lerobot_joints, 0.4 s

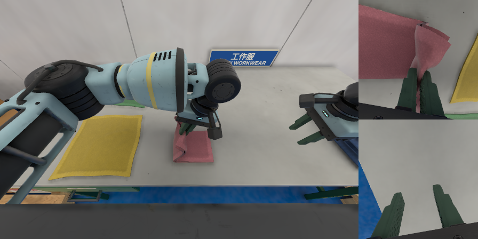R joints 125 81 -87 127 -88 93 -43, 400 -374 940, 8 0 -100, 100 -1 8, 42. L joints 120 0 -89 91 91 -111 92, 425 -17 916, 0 34 -94, -1 94 34, 7. Torso joints 373. Base. Head 0 52. Camera 202 0 1267, 62 0 -79, 0 -100 0
{"right_j1.pos": 124.9, "right_j2.pos": 80.9, "right_j3.pos": -87.2, "right_j4.pos": 127.4, "right_j5.pos": -87.9, "right_j6.pos": 92.9, "right_j7.pos": -43.1, "right_grip.pos": 38, "left_j1.pos": 119.5, "left_j2.pos": -0.2, "left_j3.pos": -88.6, "left_j4.pos": 91.1, "left_j5.pos": 90.7, "left_j6.pos": -111.0, "left_j7.pos": 91.9, "left_grip.pos": 6, "t1.pos": 372.7, "forward.pos": 0.0, "left.pos": 0.0, "turn_left.pos": 0.0, "pan.pos": 0.0, "tilt.pos": 52.0}

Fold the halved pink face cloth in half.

{"right_j1.pos": 125.5, "right_j2.pos": 80.9, "right_j3.pos": -86.7, "right_j4.pos": 127.4, "right_j5.pos": -87.3, "right_j6.pos": 93.5, "right_j7.pos": -43.1, "right_grip.pos": 38, "left_j1.pos": 123.1, "left_j2.pos": -5.4, "left_j3.pos": -92.7, "left_j4.pos": 85.4, "left_j5.pos": 93.8, "left_j6.pos": -107.1, "left_j7.pos": 91.0, "left_grip.pos": 5, "t1.pos": 368.0, "forward.pos": 0.1, "left.pos": -0.1, "turn_left.pos": 0.0, "pan.pos": 0.0, "tilt.pos": 52.0}
